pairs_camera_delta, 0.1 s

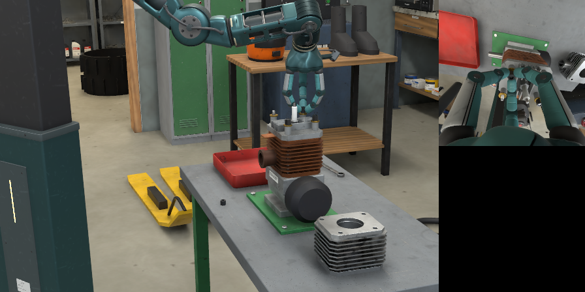R 210 -98 1656, 2 95 30, -7 30 -95, 11, tips 0 -14 151, 11 6 152, -13 7 151. Base. Camera 664, -3 -95 -30

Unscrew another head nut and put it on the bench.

position x=-1 y=+0 z=+0 rotation rx=+0.5 ry=+24.5 rz=+7.2 grip=+2 thumb thumb_x=+0 thumb_y=-1 thumb_z=-1 index index_x=+1 index_y=+1 index_z=-1 middle middle_x=+0 middle_y=+1 middle_z=-1 | base forward=+0 left=+0 turn_left=+0.0
